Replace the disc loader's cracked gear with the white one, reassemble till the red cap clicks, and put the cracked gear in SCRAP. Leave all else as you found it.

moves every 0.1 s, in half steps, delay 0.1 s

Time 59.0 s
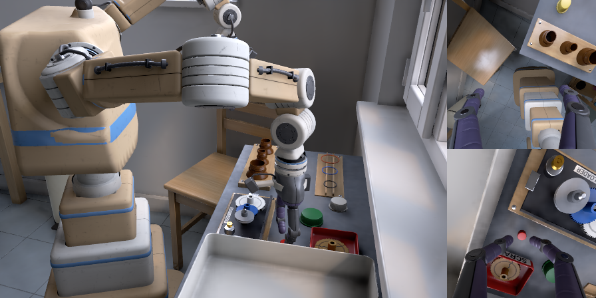C526 R530631416500600499486501599027t500477646i500522647e494538383 L501598538500600500518500402126t500575646i500426647e466513578

R496510502
hold
hold
hold
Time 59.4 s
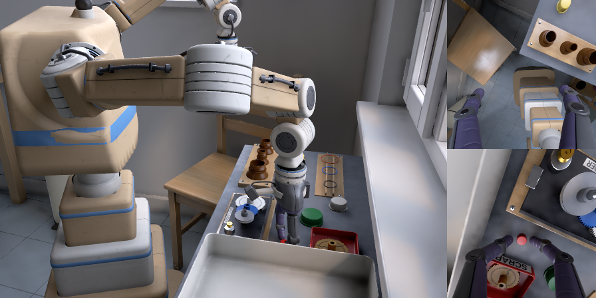C526 R530634416500600499486501599027t500477646i500522647e495540383 L501598538500600500518500402126t500575646i500426647e466513578

hold
Rt500505500i500495500
hold
Rt500505500i500495500
Rt500505500i500495500
Rt500505500i500495500
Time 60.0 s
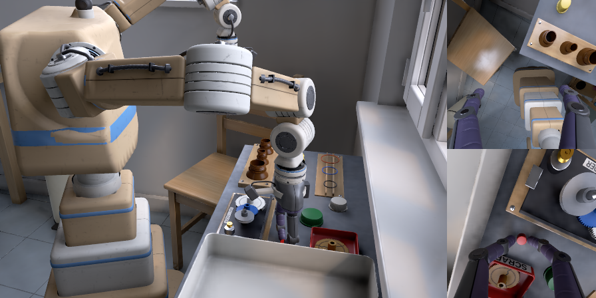C526 R530634416500600499486501599018t500482646i500517647e495540383 L502598538500600500518500402126t500575646i500426647e466513578

Rt500501500i500499500
Rt500504498i500492497
Rt500509496i500485493
R498494501500498500500t500513494i500480491
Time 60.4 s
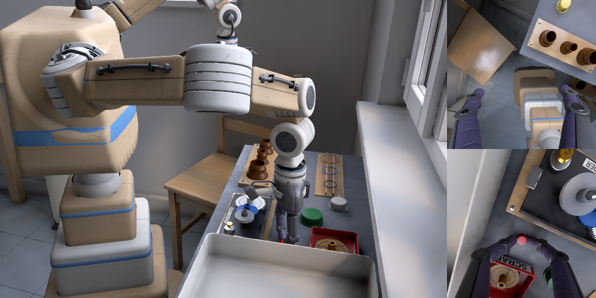C526 R530634416500600499486501599014t500484646i500515647e495540383 L502598538500600500518500402126t500575646i500426647e466513578

R498484501500484500500i500482492
R496468502500472500500i500482492
R493450504500466500500t500512495
R490438507500464500500
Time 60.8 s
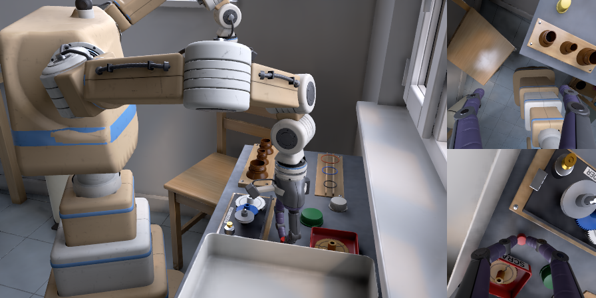C526 R530632416500600500476500597011t500486645i500514646e494538383 L502598538500600500518500402126t500575646i500426647e466513578

R479428512500462500500
R464428522500464500500e485456501
R448444530500464500500
R436464538499464503500
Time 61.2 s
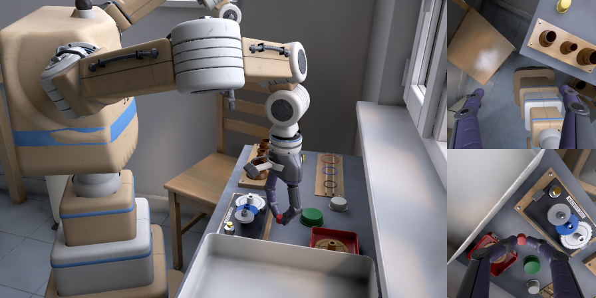C526 R526618419501600500452500587011t500486645i500514646e491530382 L502598538500600500518500402126t500575646i500426647e466513578

R435486539499464503500
R438502537501464502500
R453512528501464502500
R468512521500466500500
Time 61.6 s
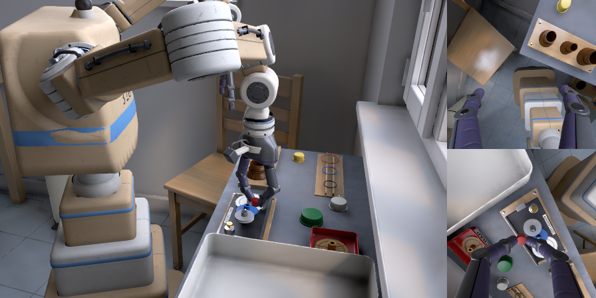C526 R513615426500600500431501572011t500486645i500514646e489527382 L502598538500600500518500402126t500575646i500426647e466513578

R483508511500478500500
hold
hold
hold
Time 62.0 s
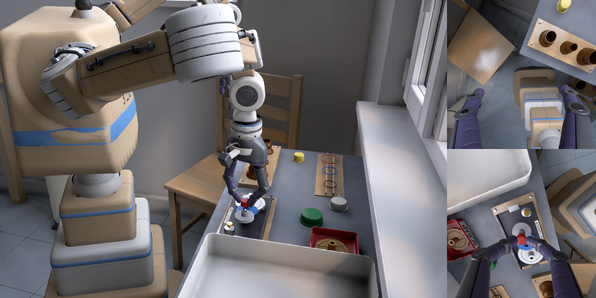C526 R509617429500600500420500560011t500486645i500514646e490528383 L502598538500600500518500402126t500575646i500426647e466513578

R496500502
R496504502
R496510502
R498512501
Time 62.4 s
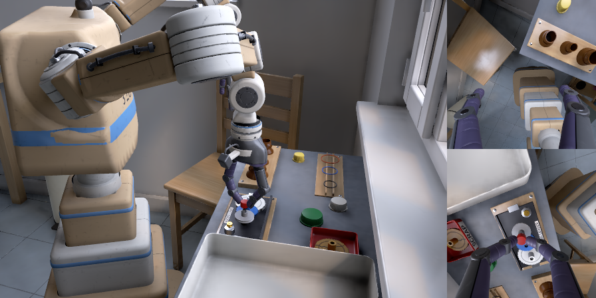C526 R509618429500600500420500560011t500486645i500514646e491528383 L501598538500600500518500402126t500575646i500426647e466513578

R498512501
R498508501
hold
hold
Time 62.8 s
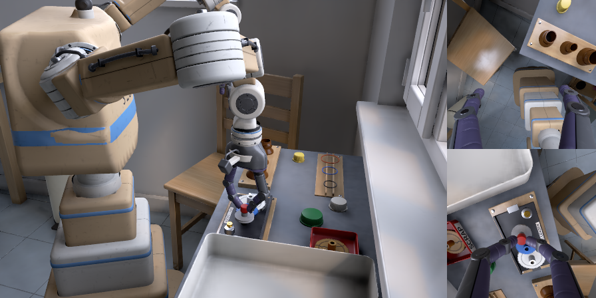C526 R509621429500600500420500560011t500486645i500514646e491530383 L502598538500600500518500402126t500575646i500426647e466513578

hold
Rt500506498i500490497
R498498501500498500500t500501500i500499500
R498498501500496500500t500498500i500502500
Rt500496500i500504500
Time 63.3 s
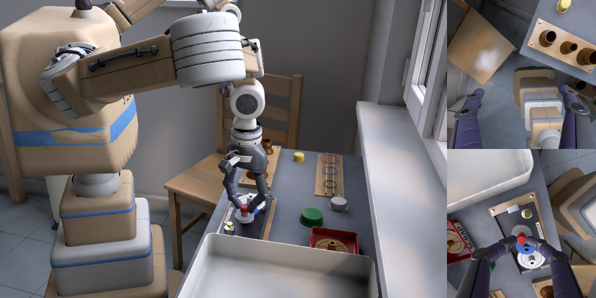C526 R509621429500600500419500559014t500485646i500515647e491530383 L501598538500600500518500402126t500575646i500426647e466513578

R496496502500498500500
R496492502
R498480501500502500500t500499500
R498472501500506500500t500499500i500501500
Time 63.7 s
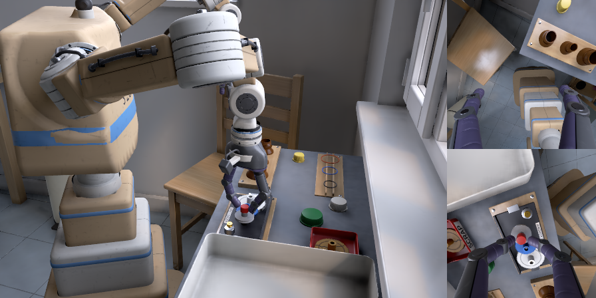C526 R509620429500600500419500558021t500481646i500518647e491530383 L502598538500600500518500402126t500575646i500426647e466513578

R498478501t500499500i500501500e496484504
Rt500499500i500501500
hold
hold
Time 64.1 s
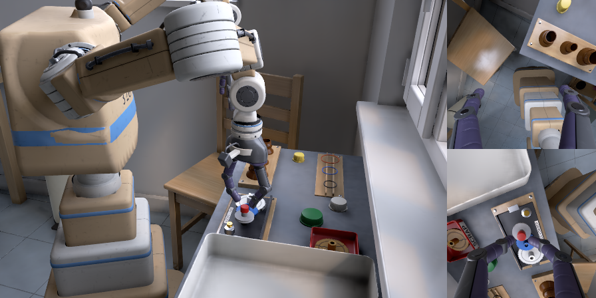C526 R509617429500600500420500560023t500480646i500520647e490527383 L502598538500600500518500402126t500575646i500426647e466513578

Rt500505500i500495500
hold
Rt500505500i500495500
Rt500505500i500495500
Rt500504500i500495500
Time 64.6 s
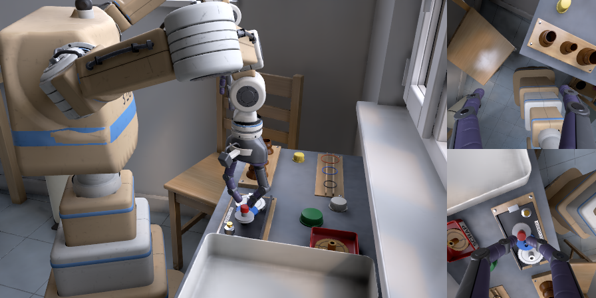C526 R509617429500600500420500560012t500486646i500515647e490527383 L502598538500600500518500402126t500575646i500426647e466513578

Rt500505500i500495500
Rt500505500i500494500
Rt500505500i500494500
Rt500504500i500495500
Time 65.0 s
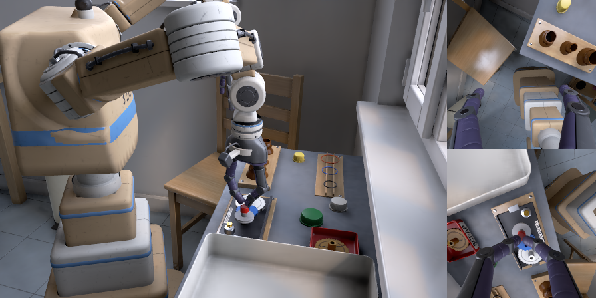C526 R509617429500600500420500560000t500492646i500508647e490527383 L502598538500600500518500402126t500575646i500426647e466513578

R498502501t500509496i500485493
R498508501t500523486i500466477
R498512501t500519490i500472483
R498512501t500511495i500483491
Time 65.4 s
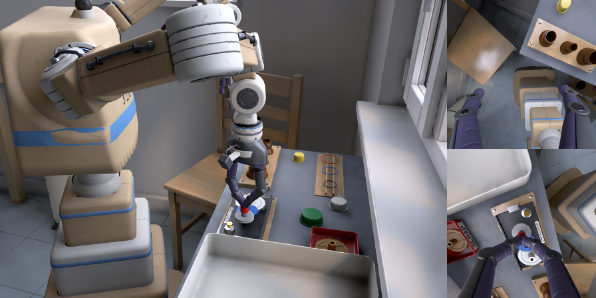C526 R509618429500600500420500560000t500495645i500505646e490528383 L501598538500600500518500402126t500575646i500426647e466513578

R498516501t500523486i500467477
R498520501t500534474i500453457
Rt500536472i500451454
hold
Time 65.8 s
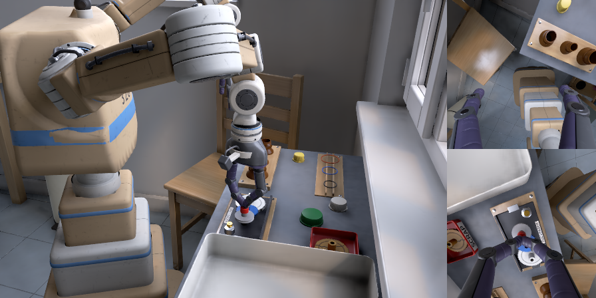C526 R509619429500600500420500560000t500496644i500505645e491528383 L501598538500600500518500402126t500575646i500426647e466513577

hold
R497502499t500528481i500456465
R497484499t500493505i500491498
R494454501t500448508i500548507
R488428504t500434502i500569501e478452500
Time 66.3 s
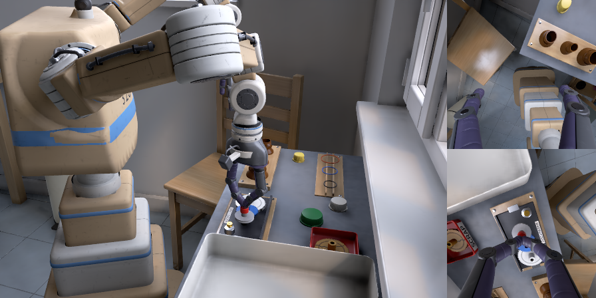C526 R509618429500600500420500560000t500494646i500505646e491528383 L502598538499600500518500402126t500575646i500426647e466513577

R474420506t500446495e470440504
R467422510t500474493i500533493e469444504
R462436510e471454505
R464452509i500504498e474460506
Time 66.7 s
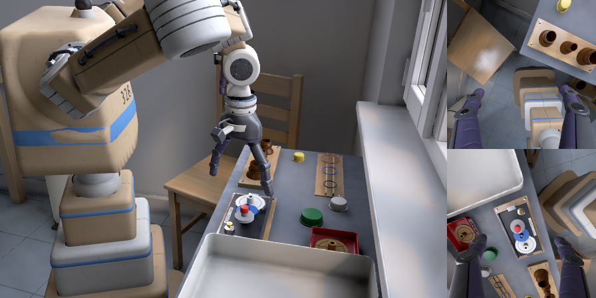C526 R505603430501600500420500560125t500428647i500570649e484517382 L501598538500600500518500402126t500575646i500426647e466513578

R476472505e483474506
hold
R496498502
hold
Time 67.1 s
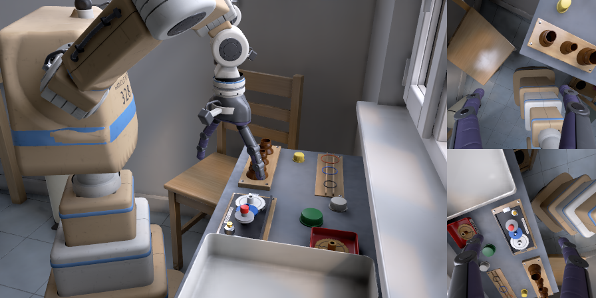C526 R501597431500600500420500560126t500425646i500574647e480511383 L501598538500600500518500402126t500575646i500426647e466513578

hold
hold
hold
hold
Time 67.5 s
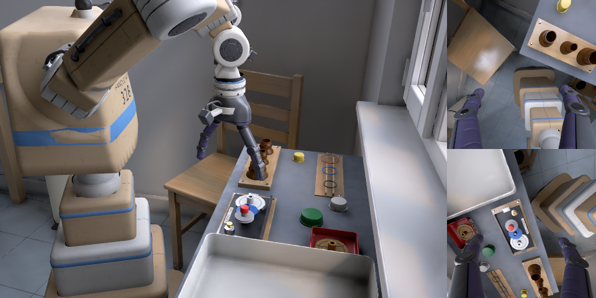C526 R501597431500600500420500560126t500425646i500574647e480512383 L501598538500600500518500402126t500575646i500426647e466513578

hold
hold
hold
hold
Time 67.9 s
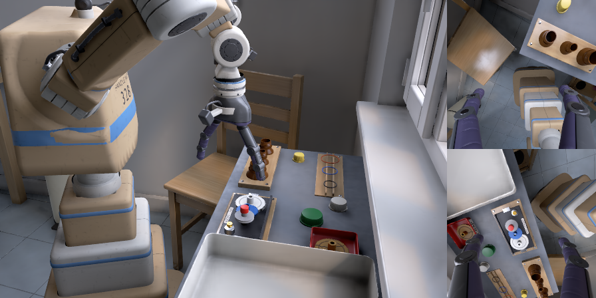C526 R501597431500600500420500560126t500425646i500574647e480512383 L502598538500600500518500402126t500575646i500426647e466513578

done
